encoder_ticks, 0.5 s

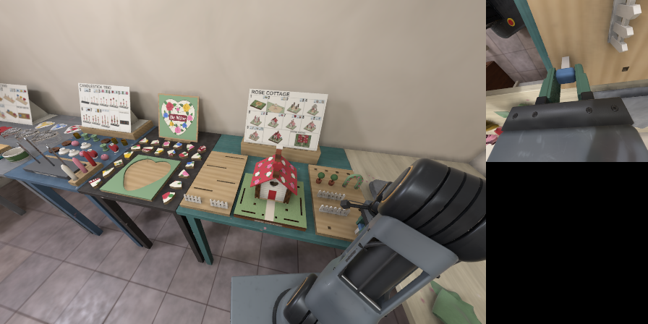R joints 51 16 119 0 44 -126, 298 -300 47, 0 0 -100, 97 -26 0, 28. Torso joints 414. Base. Camera 24 163 630, 75 -3 -66, -4 -100 0
2634,2228,3408,2045,2554,611,28,414,0,0,2048

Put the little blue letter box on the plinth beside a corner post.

2633,2199,3393,2045,2598,611,17,414,0,0,2048
